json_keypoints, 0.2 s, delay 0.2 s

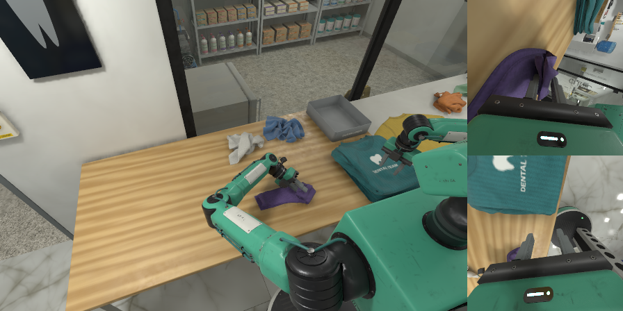R 380 -320 221, -1 0 -100, -94 -35 0, 48. L 489 -30 42, -63 -61 -49, -35 -34 87, 26. Base. Camera -24 441 990, 64 -19 -74, -30 -95 -2
{"right": {"points": [380.8, -320.2, 340.6, 412.1, -307.9, 220.5, 347.9, -331.7, 220.8]}, "left": {"points": [563.6, 42.4, 100.7, 480.5, -38.1, 61.7, 496.6, -22.6, 22.0]}, "base": [0.0, 0.0, 0.000]}

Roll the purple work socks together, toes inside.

{"right": {"points": [381.0, -320.2, 340.5, 412.3, -307.9, 220.3, 348.2, -331.7, 220.6]}, "left": {"points": [582.4, 61.2, 116.4, 499.9, -19.5, 76.6, 516.0, -3.7, 37.0]}, "base": [0.0, -0.1, 0.000]}
